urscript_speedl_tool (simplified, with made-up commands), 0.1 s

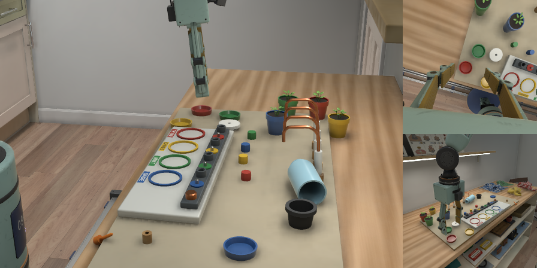R -2 451 1485, 12 99 -1, 0 -1 -100, 98. Base. Camera 1412, 0 37 93, 100 1 0

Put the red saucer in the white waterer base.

speedl(in_tool([-0.018, -0.030, 0.068, 0.00, 0.01, 0.06]), a=5)
rq_move(157)
set_base([0.000, 0.000, 0.00])
